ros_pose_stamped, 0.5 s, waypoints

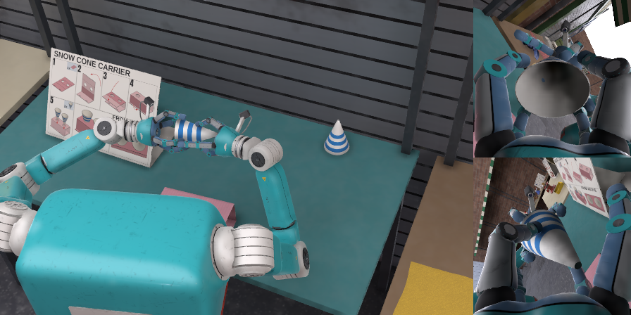R 442 -84 305, 42 90 -13, -33 1 -94, 40, tips 0 -25 123, 80 0 119, 0 28 123, -82 0 119. L 444 -39 303, 2 -100 3, 24 3 97, 76, tips 0 47 123, 43 0 123, 0 -42 123, -42 0 123. Base. Camera -785 -452 1536, 67 15 -72, 15 -99 -7
right_pose: {position: {x: 0.4424, y: -0.0837, z: 0.3051}, orientation: {x: -0.700, y: 0.275, z: -0.044, w: 0.657}}
right_gripper: {position: 0.0402}
right_thumb: {thumb_x: 0.0000, thumb_y: -0.0253, thumb_z: 0.1234}
right_index: {index_x: 0.0799, index_y: 0.0000, index_z: 0.1193}
right_middle: {middle_x: 0.0000, middle_y: 0.0283, middle_z: 0.1230}
right_ring: {ring_x: -0.0818, ring_y: 0.0000, ring_z: 0.1195}
left_pose: {position: {x: 0.4438, y: -0.0387, z: 0.3033}, orientation: {x: 0.691, y: 0.092, z: -0.080, w: 0.712}}
left_gripper: {position: 0.0764}
left_thumb: {thumb_x: 0.0000, thumb_y: 0.0475, thumb_z: 0.1230}
left_index: {index_x: 0.0428, index_y: 0.0000, index_z: 0.1229}
left_middle: {middle_x: 0.0000, middle_y: -0.0423, middle_z: 0.1229}
left_ring: {ring_x: -0.0422, ring_y: 0.0000, ring_z: 0.1228}
base: {forward: 0.0000, left: 0.0000, turn_left: 0.000}

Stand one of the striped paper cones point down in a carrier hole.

right_pose: {position: {x: 0.4423, y: -0.0837, z: 0.3051}, orientation: {x: -0.700, y: 0.275, z: -0.044, w: 0.657}}
right_gripper: {position: 0.0253}
right_thumb: {thumb_x: 0.0000, thumb_y: -0.0185, thumb_z: 0.1214}
right_index: {index_x: 0.0796, index_y: 0.0000, index_z: 0.1195}
right_middle: {middle_x: 0.0000, middle_y: 0.0189, middle_z: 0.1200}
right_ring: {ring_x: -0.0859, ring_y: 0.0000, ring_z: 0.1165}
left_pose: {position: {x: 0.4438, y: -0.0385, z: 0.3034}, orientation: {x: 0.691, y: 0.092, z: -0.080, w: 0.712}}
left_gripper: {position: 0.0645}
left_thumb: {thumb_x: 0.0000, thumb_y: 0.0380, thumb_z: 0.1230}
left_index: {index_x: 0.0408, index_y: 0.0000, index_z: 0.1230}
left_middle: {middle_x: 0.0000, middle_y: -0.0401, middle_z: 0.1230}
left_ring: {ring_x: -0.0404, ring_y: 0.0000, ring_z: 0.1230}
